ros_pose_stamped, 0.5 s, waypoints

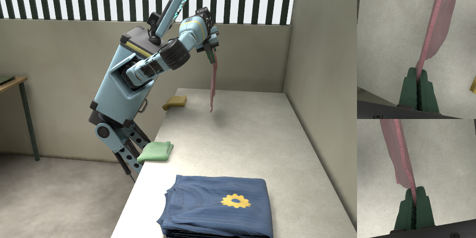R 440 -120 1171, 34 21 -92, 94 0 34, 3. L 442 152 1169, 35 -12 -93, -93 0 -36, 3. Base. Camera 454 -1663 1540, -11 90 -41, 99 12 0
right_pose: {position: {x: 0.4402, y: -0.1199, z: 1.1706}, orientation: {x: 0.679, y: 0.706, z: 0.195, w: 0.051}}
right_gripper: {position: 0.0030}
left_pose: {position: {x: 0.4424, y: 0.1515, z: 1.1693}, orientation: {x: -0.686, y: 0.702, z: -0.172, w: 0.084}}
left_gripper: {position: 0.0028}
base: {forward: 0.0000, left: 0.0000, turn_left: 0.000}

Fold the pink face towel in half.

right_pose: {position: {x: 0.4410, y: -0.1200, z: 1.1711}, orientation: {x: 0.678, y: 0.707, z: 0.194, w: 0.051}}
right_gripper: {position: 0.0000}
left_pose: {position: {x: 0.4431, y: 0.1523, z: 1.1702}, orientation: {x: -0.686, y: 0.702, z: -0.171, w: 0.084}}
left_gripper: {position: 0.0000}
base: {forward: -0.0336, left: -0.0225, turn_left: 0.000}
